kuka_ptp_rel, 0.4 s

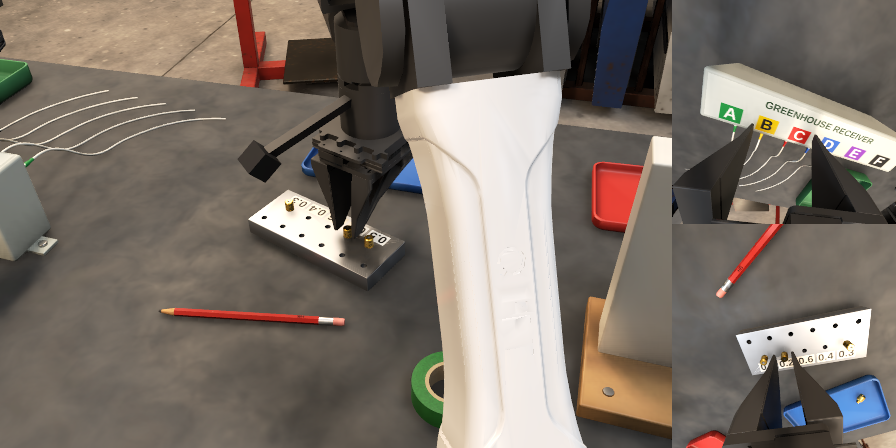R joints 20 32 83 65 90 47, 406 -144 36, 0 0 -100, 46 89 0, 20. L joints 2 23 77 78 91 3, 399 292 116, 3 2 -100, -2 100 2, 75. Camera -88 -251 443, 76 18 -63, 19 -98 -6

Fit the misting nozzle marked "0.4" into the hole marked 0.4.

R: PTP_REL {A1 0.00, A2 0.47, A3 0.00, A4 -0.14, A5 0.00, A6 0.00}
R: GRIP(0.0)
